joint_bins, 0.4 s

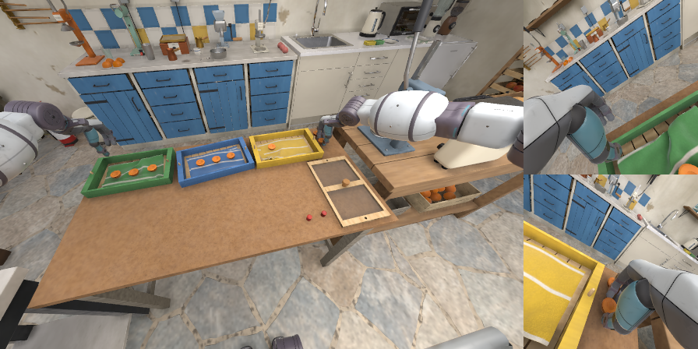R joints 108 60 -103 82 61 -39 45, 847 -474 26, 0 0 -100, 99 -10 0, 31, tips 21 32 153, 30 85 154, 6 82 155. L joints 91 53 -64 65 67 -53 13, 915 520 94, -1 -1 -100, -100 -2 1, 50, tips 21 -23 153, 30 -93 154, 6 -94 155. Torso joints 449. Base. Head -12 50. Camera 207 -16 601, 63 -13 -77, -21 -98 0

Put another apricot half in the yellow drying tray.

129 128 128 129 128 127 128 34 128 128 128 128 128 128 128 128 128 128 128 128 128 128 128 128 108 128 128 128 128 128 128 128 128 128 128 128 128 128 128 128
